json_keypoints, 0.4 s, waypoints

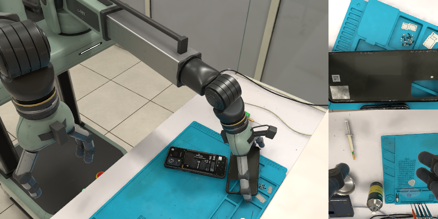R 603 -293 204, 0 0 -100, 0 100 0, 88, tips 0 -53 146, 12 52 147, -12 52 147. L 828 78 22, 39 16 -91, 33 -94 -3, 126, tips 0 89 136, 12 -84 139, -12 -87 138. Camera 965 -452 648, -47 59 -65, 78 63 0
{"right": {"points": [603.2, -292.5, 323.7, 603.1, -346.4, 203.7, 603.1, -238.6, 203.8], "thumb": [0.0, -53.3, 145.6], "index": [11.5, 51.7, 146.9], "middle": [-11.5, 51.7, 146.9]}, "left": {"points": [781.3, 58.1, 130.7, 852.4, 8.6, 20.1, 804.3, 146.5, 23.9], "thumb": [0.0, 88.7, 136.1], "index": [11.5, -84.4, 139.5], "middle": [-11.5, -86.6, 138.4]}}

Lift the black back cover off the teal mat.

{"right": {"points": [603.0, -292.6, 323.8, 603.0, -346.7, 203.8, 603.0, -238.6, 203.7], "thumb": [0.0, -53.4, 145.5], "index": [11.5, 52.0, 146.9], "middle": [-11.5, 52.0, 146.9]}, "left": {"points": [770.9, 57.7, 168.7, 841.9, 8.3, 58.0, 793.8, 146.2, 62.0], "thumb": [0.0, 87.8, 137.0], "index": [11.5, -84.4, 139.4], "middle": [-11.5, -84.6, 140.4]}}
